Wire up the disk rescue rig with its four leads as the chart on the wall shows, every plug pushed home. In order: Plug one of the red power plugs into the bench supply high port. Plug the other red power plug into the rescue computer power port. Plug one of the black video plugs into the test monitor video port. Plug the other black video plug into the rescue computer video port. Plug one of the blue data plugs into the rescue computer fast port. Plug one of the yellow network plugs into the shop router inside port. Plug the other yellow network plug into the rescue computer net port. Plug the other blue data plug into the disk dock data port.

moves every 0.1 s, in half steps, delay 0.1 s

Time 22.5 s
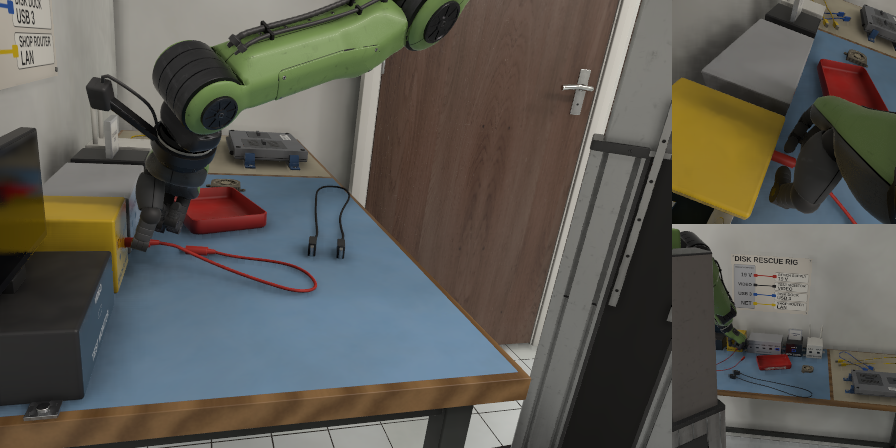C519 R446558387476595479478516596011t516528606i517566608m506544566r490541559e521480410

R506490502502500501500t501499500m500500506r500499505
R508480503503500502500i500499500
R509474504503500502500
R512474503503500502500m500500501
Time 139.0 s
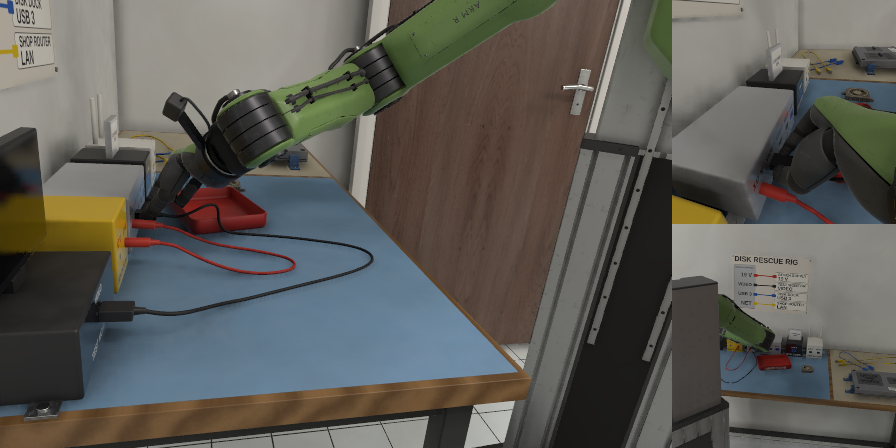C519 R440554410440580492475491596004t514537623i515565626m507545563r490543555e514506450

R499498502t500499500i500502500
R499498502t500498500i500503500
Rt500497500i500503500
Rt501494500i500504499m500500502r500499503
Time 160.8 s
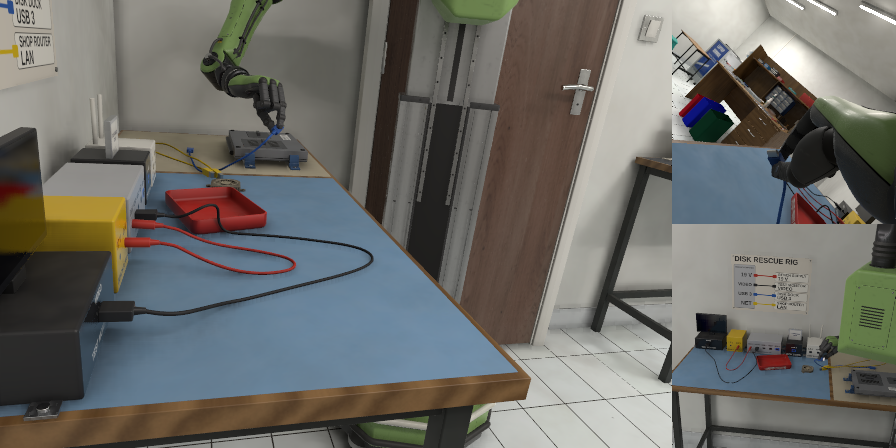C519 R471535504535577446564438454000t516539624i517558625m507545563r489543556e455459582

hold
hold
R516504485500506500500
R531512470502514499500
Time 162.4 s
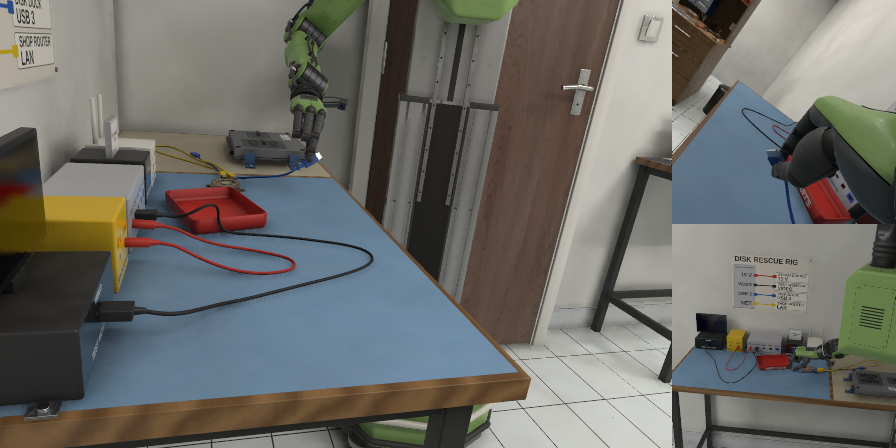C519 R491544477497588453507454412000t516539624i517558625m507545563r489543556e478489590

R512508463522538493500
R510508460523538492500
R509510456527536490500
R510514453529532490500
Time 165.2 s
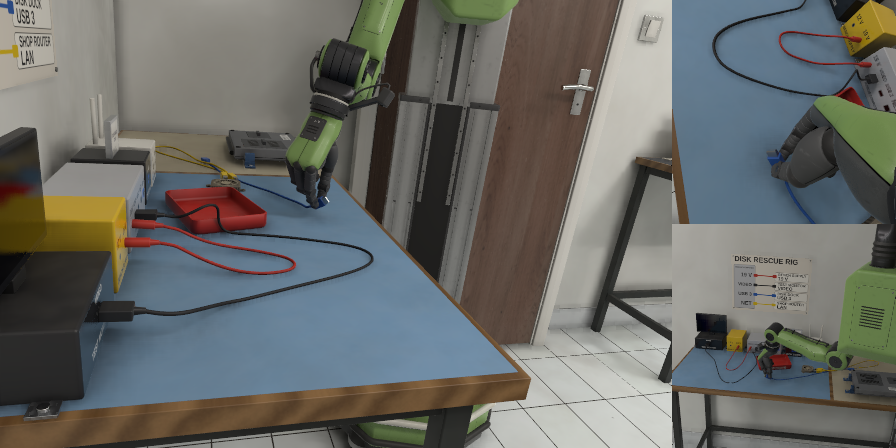C519 R497557452510594532448532421000t516539624i517558625m507545563r489543556e511509530

R502514499
R500506500
hold
hold
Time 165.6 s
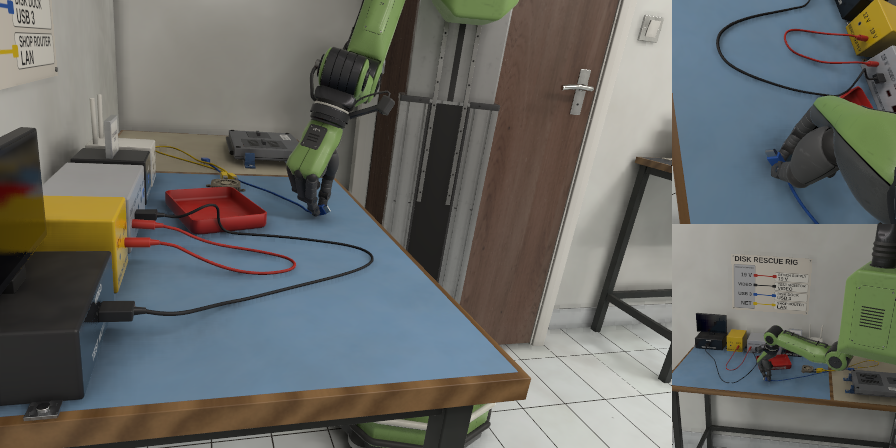C519 R497559452510594532449532420000t516539624i517557625m507545563r489543556e511509529

Rt502508497i501492497
Rt499500500i500500501
Rt500499500i500502500
Rt500498500i500503500
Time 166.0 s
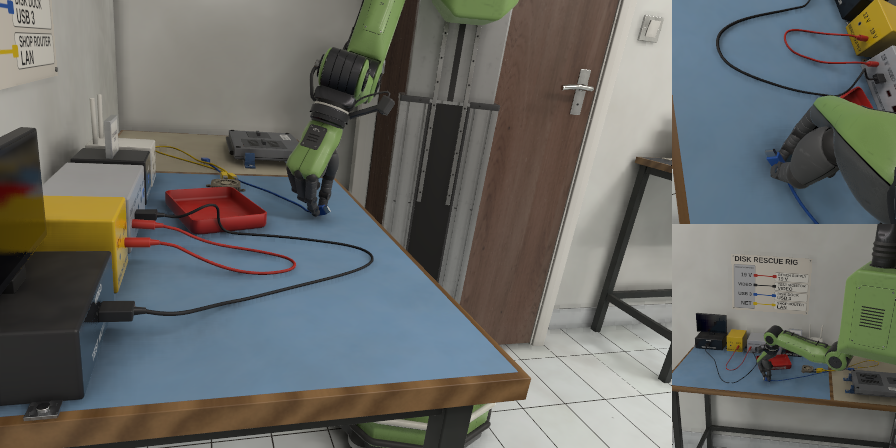C519 R497559452510594532449532420000t517538625i517558625m507545563r489543556e511509529

Rt500497500i500503499
Rt499490500i499508500m500500502r500499502
Rt499490500i499509500m500500504r500499505
Rm500499504r500499506
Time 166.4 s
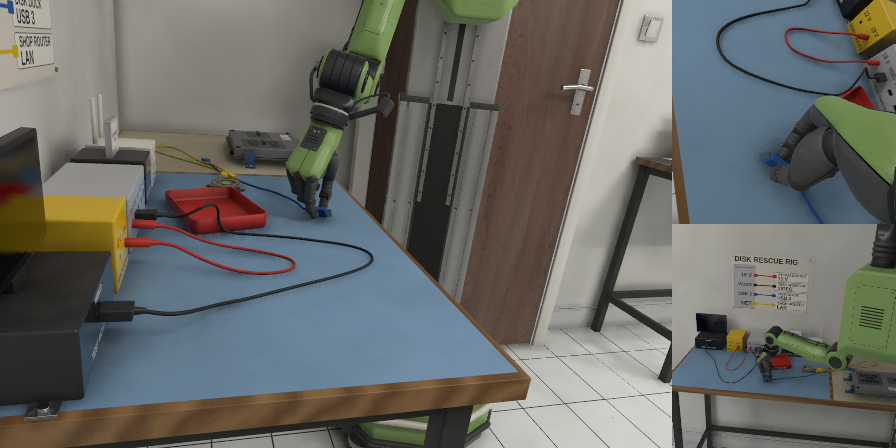C519 R497560452510594532449532420004t516534625i516562625m507545563r489542556e512509530

Ri499507501m500499507r501499506
Ri499507501m500500504r501499505
Ri498507501m500501504
Ri498507501m500500502r500500502
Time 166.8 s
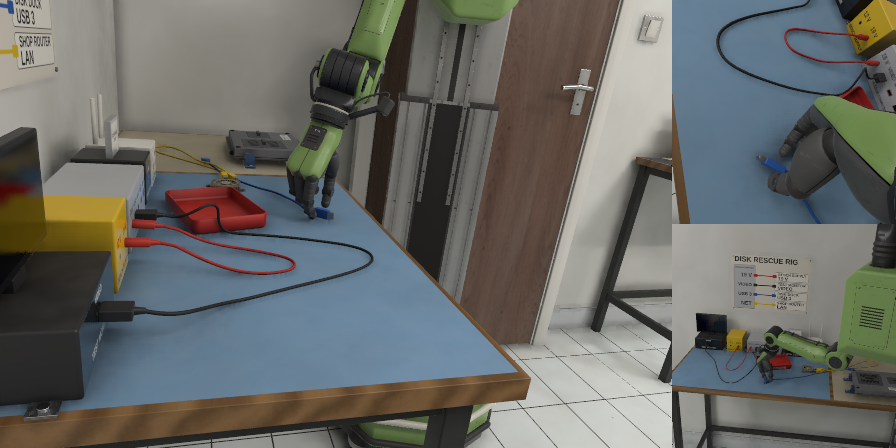C519 R497560452510594532449532420013t515526625i516566625m507544570r490541564e512509530

Ri498507501m499500502r500500501
Rm499500502
Ri499508501
R498496501m500500502
R497486502
R497478502501500502500i499505500
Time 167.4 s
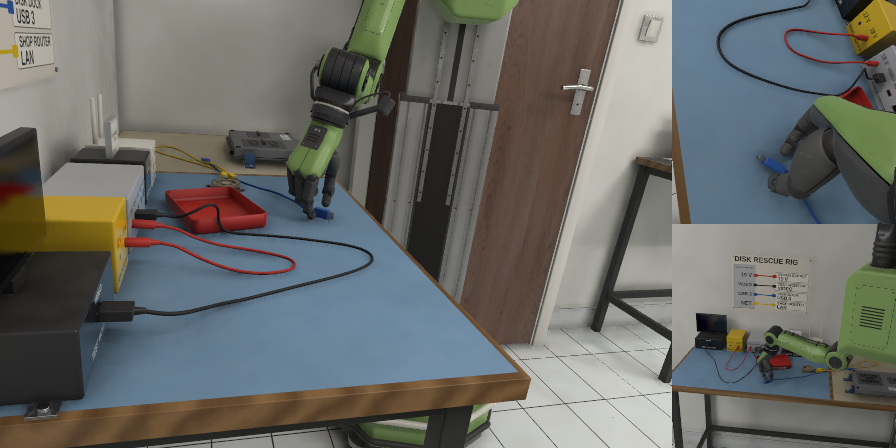C519 R497559452510594532449532420017t515526625i515573626m506544574r490540566e511509530

R498472504i500496500
R498464504501502502500i501493500
R496454505499502503500i501493500
R496458505499500503500
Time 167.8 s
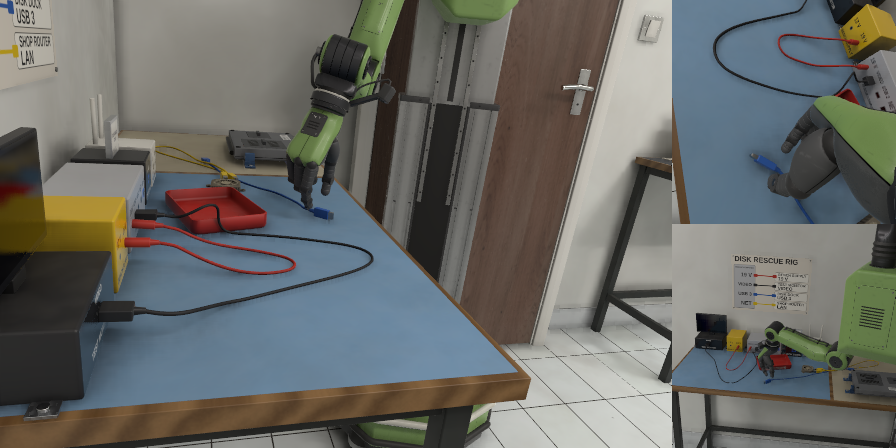C519 R497553453509594532448532421017t515526625i515572626m506544574r490540566e510509530

R498478504
hold
hold
R500500500
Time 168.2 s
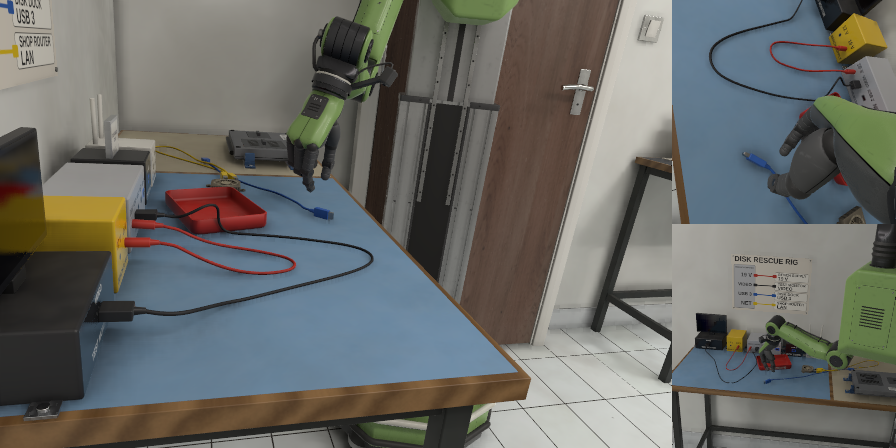C519 R496548453508595532447531421015t515526625i515568626m506544574r490540566e509509530

Rt500499500i500501500
Rt499491501i499511501
Rt499478502i499524501
Rt500468500i500531499
Rt501471497i501526496
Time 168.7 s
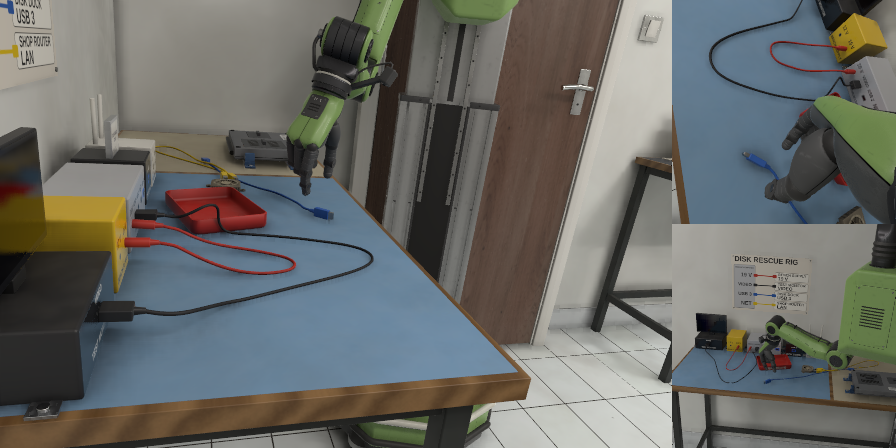C519 R496548453508594532447531421047t514506627i514591627m506544574r490540566e509509530

hold
Rt500492498
hold
hold
hold
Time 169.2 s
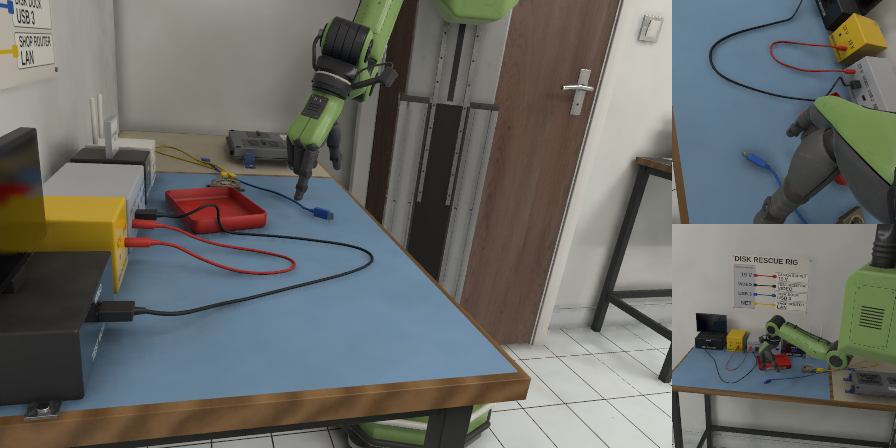C519 R496548453508594532447531421070t515488623i516601625m506544574r490540566e509509530

R488504515489510502500t500508501i499493500
R475510535479518504500t500516501i499489500
R466512558468524506500t500515499
R461510571461526506500t500512494i500490491
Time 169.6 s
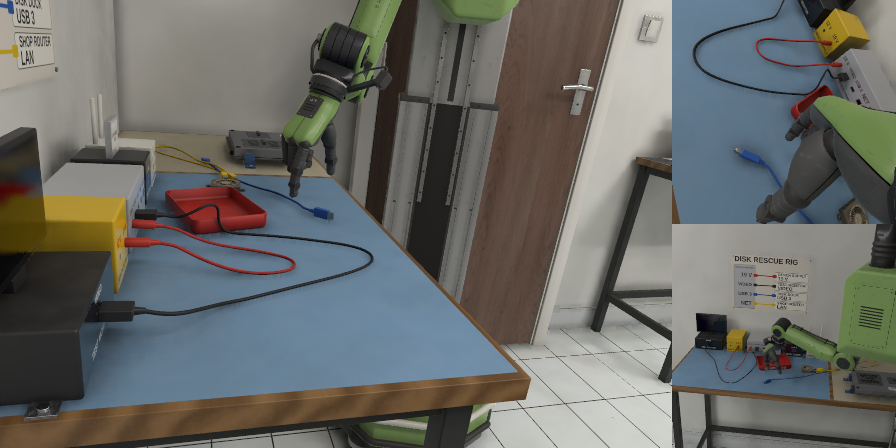C519 R493549458508597521440522423054t515499624i515592626m506544574r490540566e507510536

R460506581460524505500t500511486i501488483
R463502582462518501500t501511485i502489484
R472500571473510499500t501511488i501491490
R482500553482506498500t501512494i501490497
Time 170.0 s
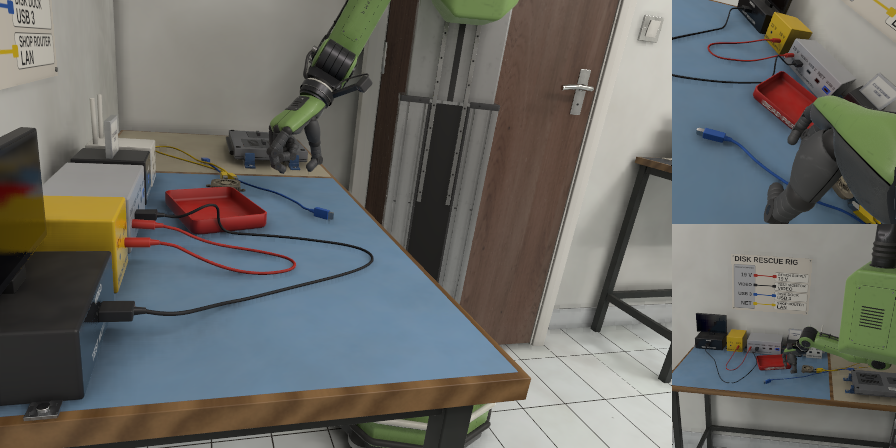C519 R485550473506600493428499430031t516514610i516578609m506544574r490540566e496508566

R492500527t501511498i501489500
R498500508497500499500t501511499i501489500
Rt501507500i501495500
Ri501496500
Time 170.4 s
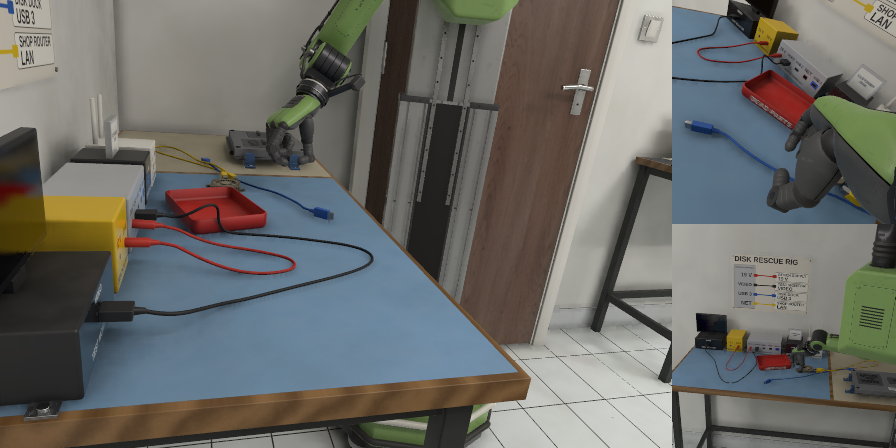C519 R483550478507599486427496431012t517528606i517565608m506544574r490540566e489503576

Rt500499500i500499499
Rt499496499i500495498m500500499r500500499 B503500502
Rt500501500i500499500m500499500r500500501 B513500512
Rt500501499i500498499r500499500 B529501528
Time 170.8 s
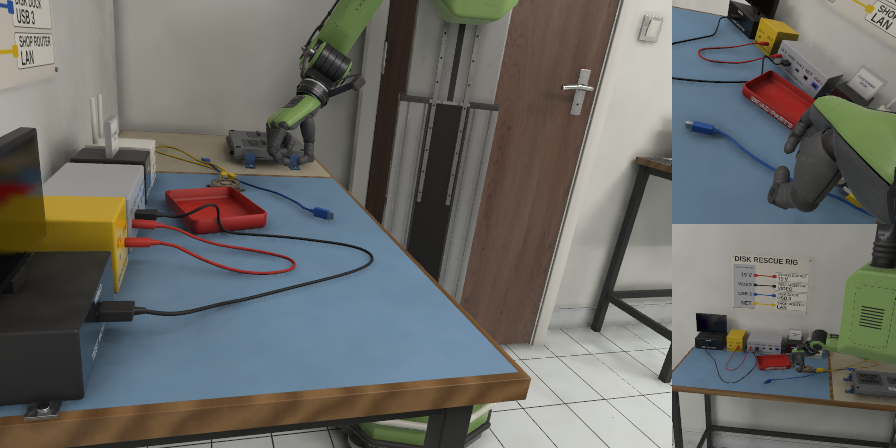C519 R483550477507599486428496431010t517528606i518562607m506544574r490540565e489503576

R502504492t501501500i500501501m500500501r500500501 B543502542
Rt500501500i500499500 B551502548
Rt501504499i501496499m500501498r500501498 B550502547
Rt500501500i500499500m500501500r499500500 B543502541
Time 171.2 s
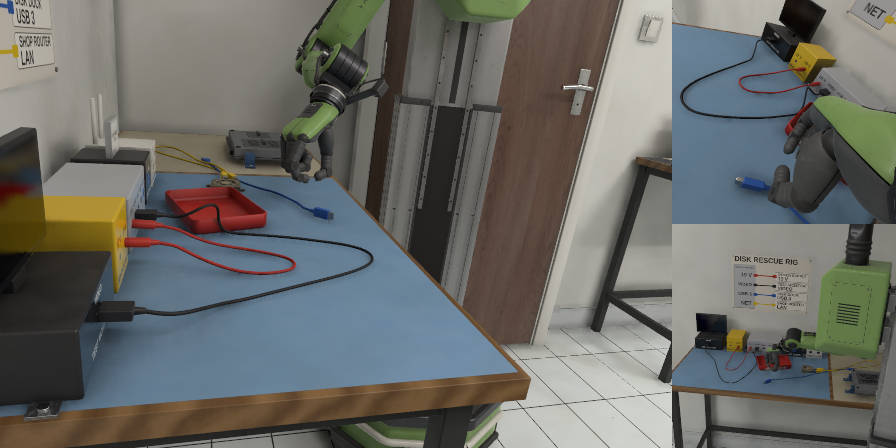C519 R495551448509599488436496423008t518530606i518562608m506543574r490540566e489503551

Rt500501500i500502500r500500501 B530501529
Ri499503501m500500501r500500501 B514500512
R499496507
hold
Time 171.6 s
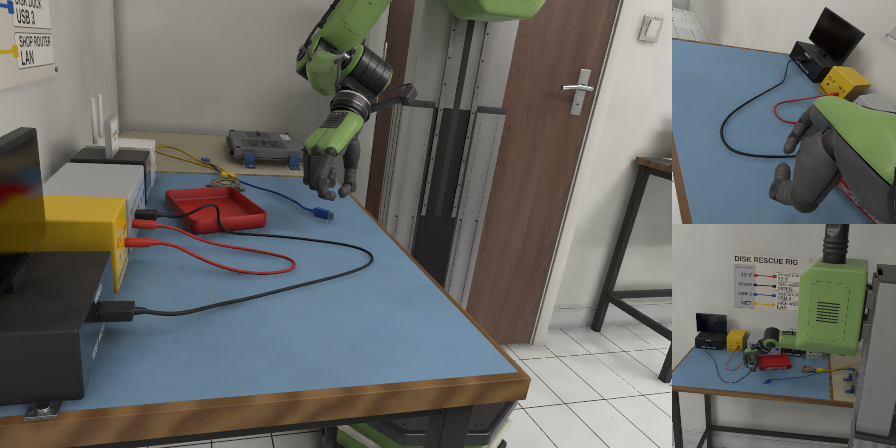C519 R504551431510599489442497418007t518532606i518562608m506544574r490541566e491503529

hold
hold
hold
R488500518495500498500
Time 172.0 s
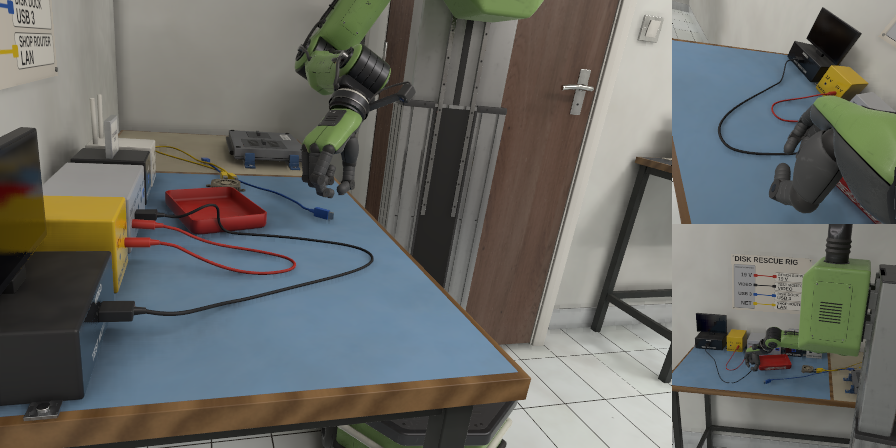C519 R503550433510599488442496419006t518532606i518562608m506544574r490541566e491503530

R473500539490500496500
R461500559488496492500
R458500567491492489500
R460502572498488486500
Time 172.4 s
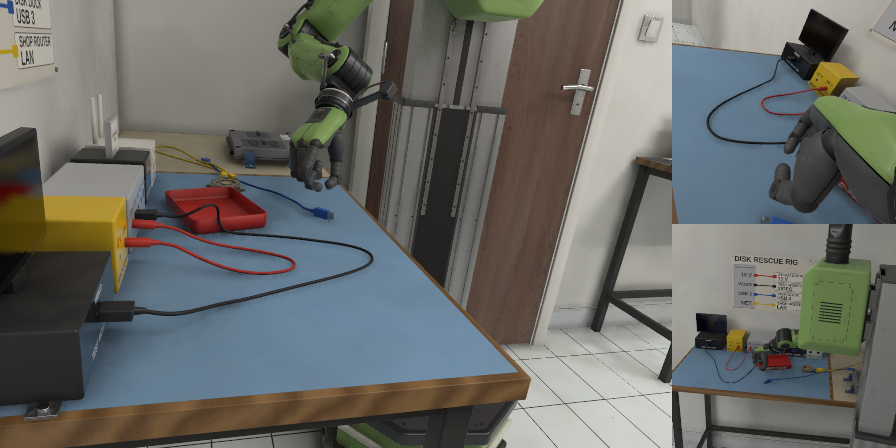C519 R496550443515597482444493417006t518532606i518562608m506544574r490541566e474488539

R464504571507486484500
R474504558510488487500
R482504542511492489500
R490502523509496494500
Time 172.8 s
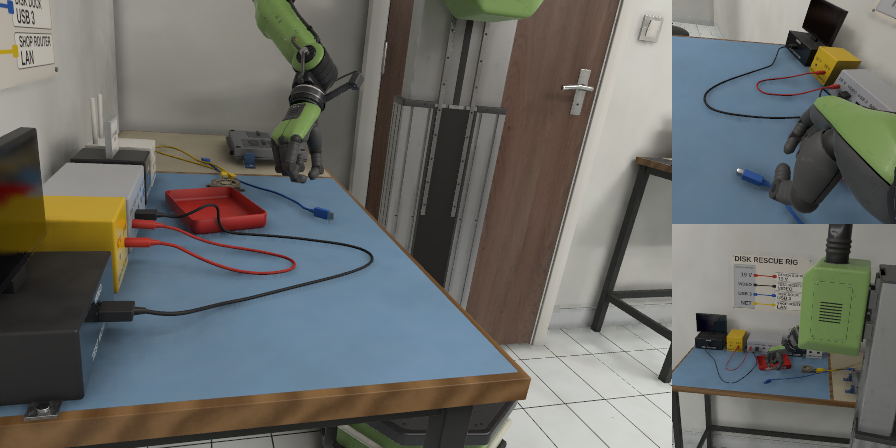C519 R491551455525596488451502413006t518532606i518562608m506544574r490541566e461468538

R496500510504498498500
hold
hold
R510514487493502499500
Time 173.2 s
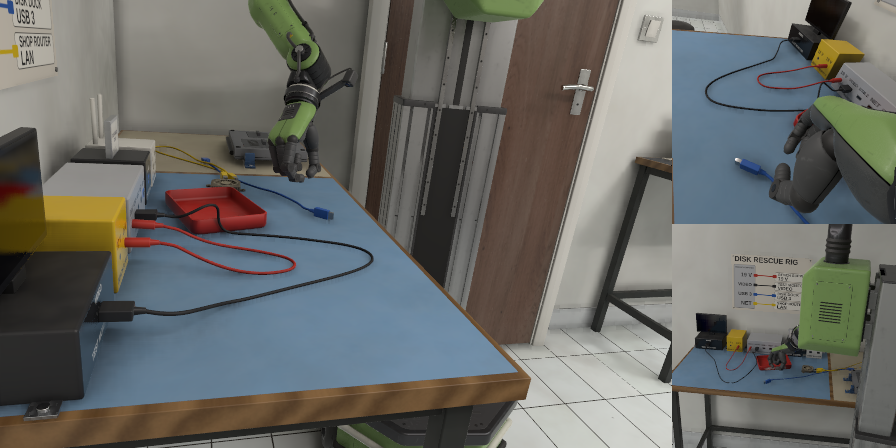C519 R491551457527596490452505412006t518532606i518562608m506544574r490541566e458462536

R520530475485502495500
R530538466483502494500
R529540465484502498500
R520534475491502499500
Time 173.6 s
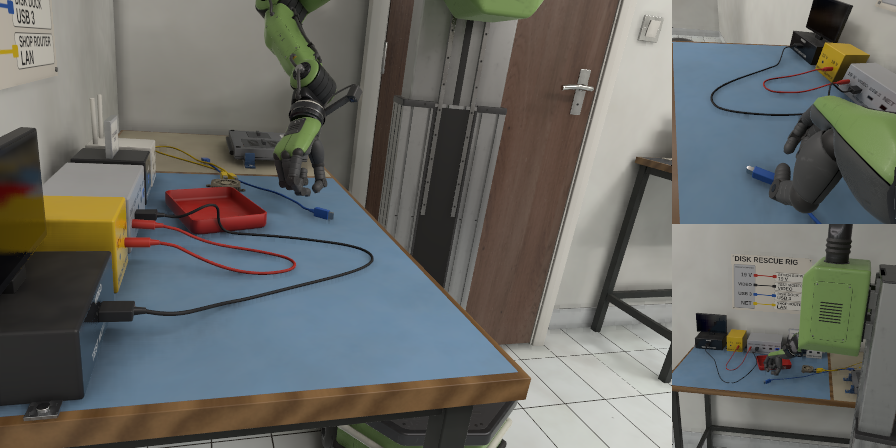C519 R495557451530594481451498413006t518532606i518562608m506544574r490541566e467476543

R508526488
R501518497
R500512500
R502508506
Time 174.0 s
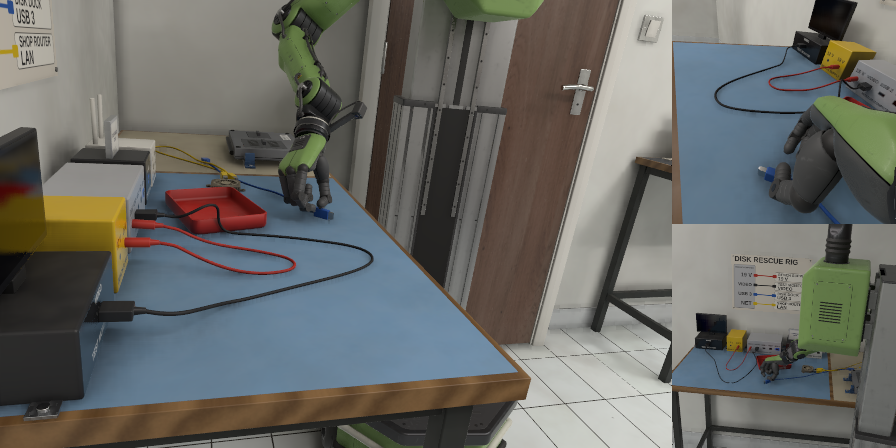C519 R497562449529593478450495414006t518532605i518562608m506544574r490541566e476486545

R504506509t499498502
R505508513502500499500
R506510515502500499500
R507516517502500499500t499495504
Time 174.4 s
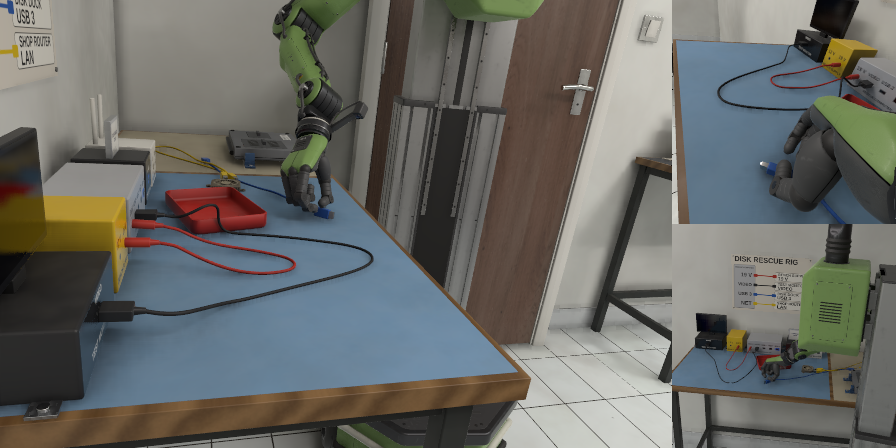C519 R498562451530593479451496413003t518535604i518562608m506544574r490541566e476486546

R507520517502500499500t498494504
R508522519504500498500t498492505
R506522519t497490507
R503520514t497491507
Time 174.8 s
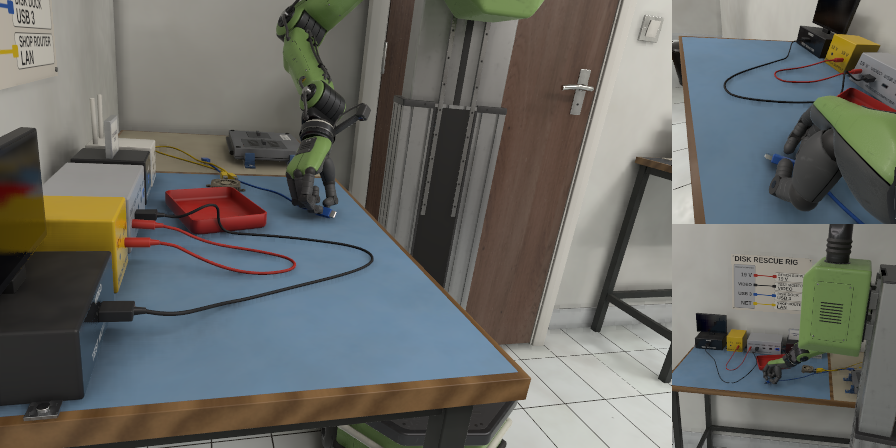C519 R500564455531593480451498413006t518532605i518562608m506544574r490541566e477487548

Rt500500501
Rt501500500
hold
Rt501499501
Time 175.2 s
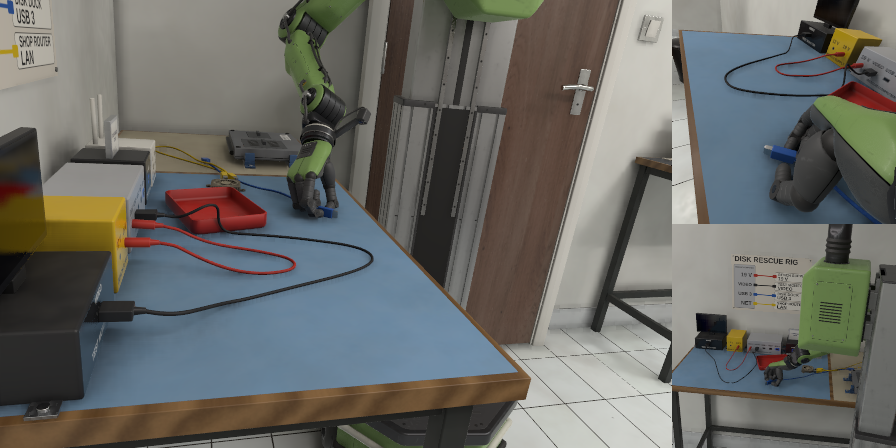C519 R500566456531593481451498413006t517532606i518562608m506544574r490541566e479488549

Rt500502501i500495500
Rt500503501
Rt500504501
R499502498i500495500
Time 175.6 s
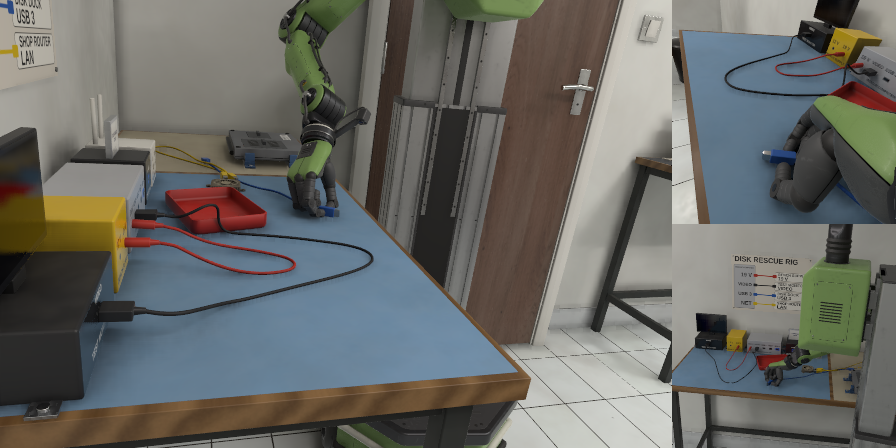C519 R500566456531593481451498413003t517533606i518559608m506544574r490541566e479488550

Rt500503500i501495500
Rt500503500i501495500
Rt500500499i500499498
Rt500503498i500497497m500500498r500500498
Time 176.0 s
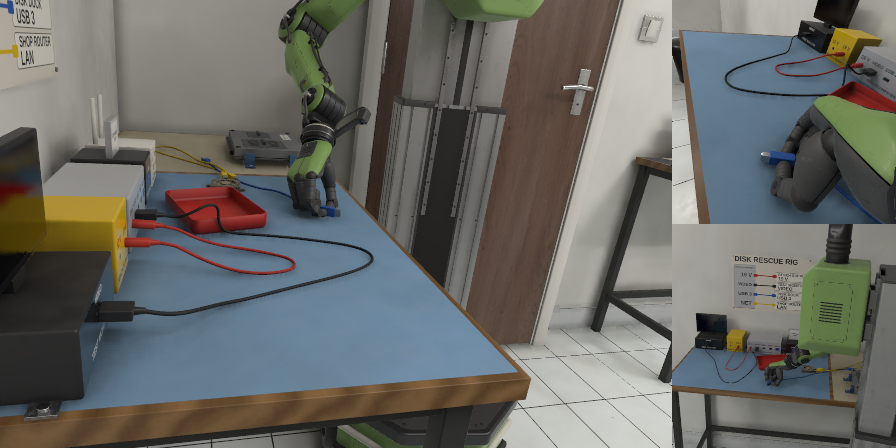C519 R500566456531593481451498413000t518534607i519555609m506544574r490541566e479488550

Rt501505497i501495496m500500497r500500497
Rm500500497
Rt500506498i501494498m500500497r500500497
Rm500500497r500500497
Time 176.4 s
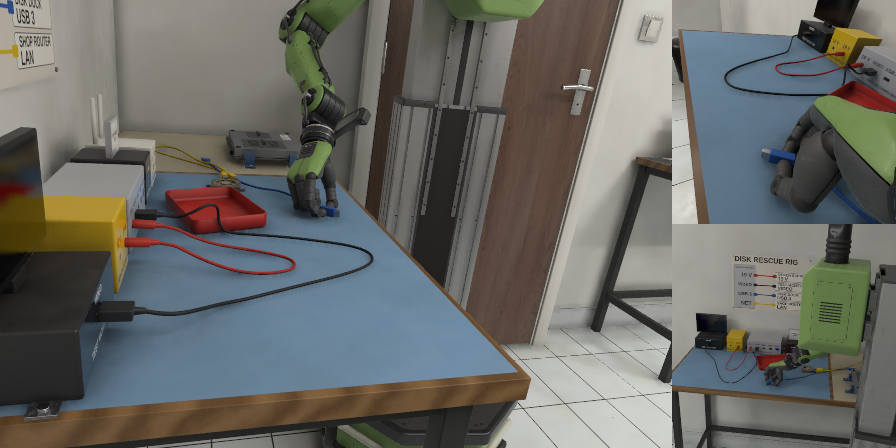C519 R500566456531593481451498413000t518535605i519555607m506544571r490541563e479488550

Rm500500497
Rm500500497r500500497
hold
Rt500504498i501496498
Rt500501500i500499500m500500501r500500501
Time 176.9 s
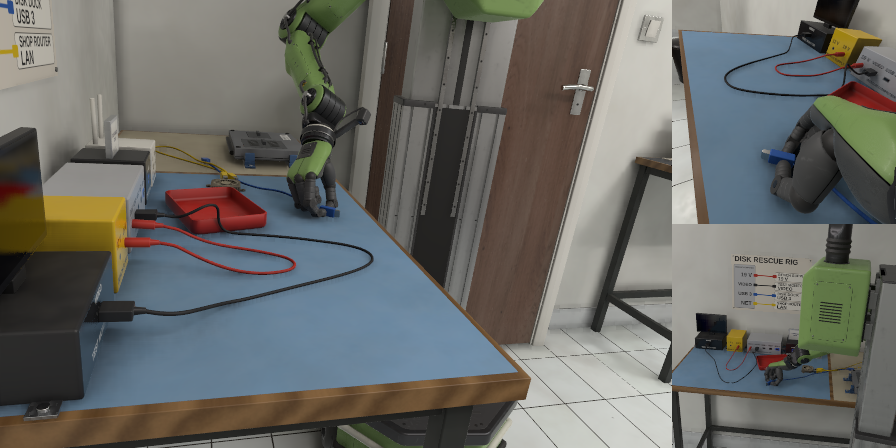C519 R500566455531593481451498413000t518535606i519555608m506544567r490541559e479488549

Rt500499500i500501500r500500502
Rt500497500i500503500
Rt500495502i499504500
Rt500494500i499508500m500500501r500500501
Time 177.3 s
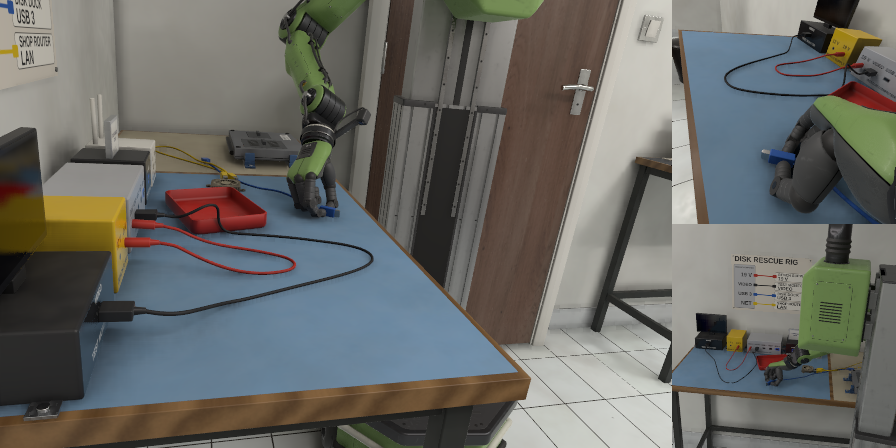C519 R500566455531593481451498413002t518533605i519556608m506544568r490541561e479488549

Rt499490501i498512500m500499503r500500503
Rt499489501m500499504r500499504
Rt498491501i499507500m500500504
Ri500501500m500500504r500500503
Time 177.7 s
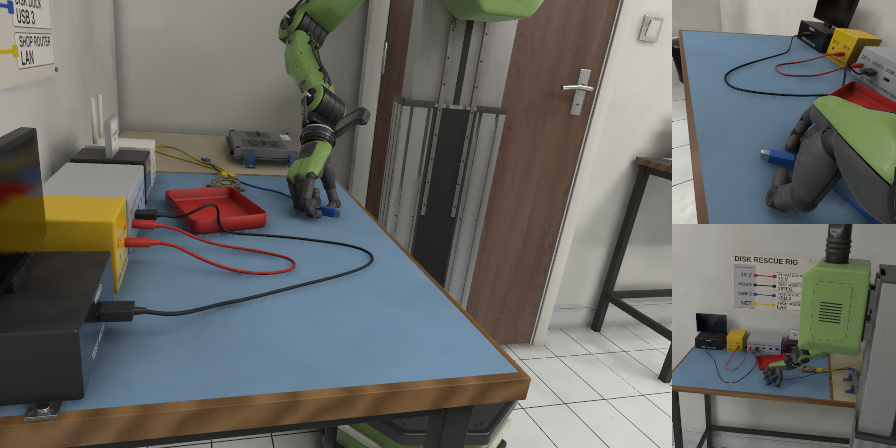C519 R500566455531593481451498413016t518524606i517568607m506543571r490540564e479488549

Rt499499501i500498500
Rt500504500i501495499m500500499r500500499
Rt500507499i501494498m500500497r500500497
Ri501495498
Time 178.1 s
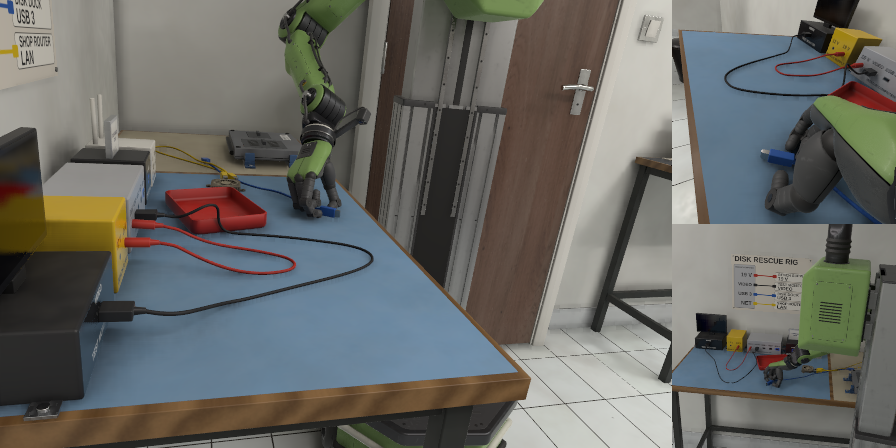C519 R500566456531593481451498413016t518524606i518566607m506543573r490540565e479488549

Rt500506499i501496499m500500497r500500497
Rt499499500i499504502m500500502r500500503
Rt499498501m500500504
Rt499496502
